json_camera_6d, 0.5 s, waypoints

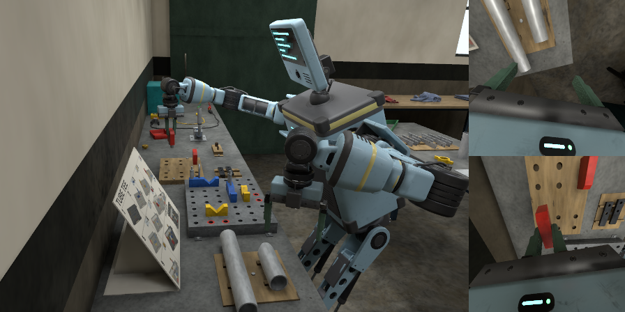R -288 -108 1640, -4 94 33, 94 -7 32, 20. L 137 173 846, -3 94 33, 95 14 -29, 110. Base. Camera 649, 4 -94 -33
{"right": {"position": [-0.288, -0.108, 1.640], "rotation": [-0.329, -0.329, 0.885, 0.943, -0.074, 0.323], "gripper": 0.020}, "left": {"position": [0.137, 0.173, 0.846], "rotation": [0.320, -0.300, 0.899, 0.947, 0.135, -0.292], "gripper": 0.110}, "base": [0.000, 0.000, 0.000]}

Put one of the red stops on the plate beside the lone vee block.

{"right": {"position": [-0.204, -0.053, 1.470], "rotation": [-0.750, -0.247, 0.614, 0.661, -0.224, 0.717], "gripper": 0.000}, "left": {"position": [0.137, 0.173, 0.846], "rotation": [0.320, -0.300, 0.899, 0.947, 0.135, -0.292], "gripper": 0.110}, "base": [0.000, 0.000, 0.000]}
